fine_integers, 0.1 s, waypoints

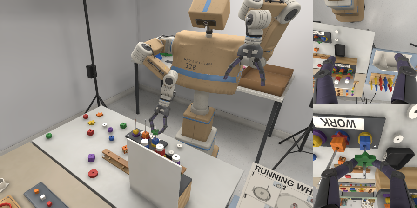R 414 -133 915, 43 -8 -90, 18 98 0, 29, tips 0 -23 146, 0 22 146. L 376 252 1284, 3 0 -100, -1 100 0, 126, tips 0 75 146, 0 -74 147. Base. Camera 1281 289 1630, -78 -38 -49, -44 90 1
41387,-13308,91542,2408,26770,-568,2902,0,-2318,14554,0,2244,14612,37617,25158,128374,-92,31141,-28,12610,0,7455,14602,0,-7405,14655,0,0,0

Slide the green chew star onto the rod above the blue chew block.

41393,-13332,87528,2395,26752,-544,1531,0,-884,14075,0,324,13935,37634,25141,128369,6,31127,-33,12610,0,7455,14602,0,-7405,14655,19,71,-7
